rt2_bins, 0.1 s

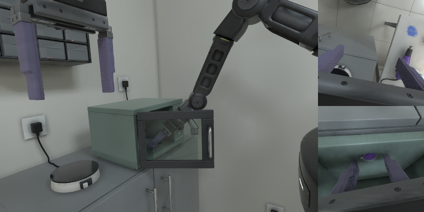R 662 -150 50, 69 19 -70, -26 96 0, 54. L 480 270 307, 0 0 -100, 0 100 0, 110. Camera 201 437 313, 58 -80 -14, -81 -58 -5

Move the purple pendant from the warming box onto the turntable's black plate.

0 128 128 128 128 128 128 131 128 128 128 128 128 128 0
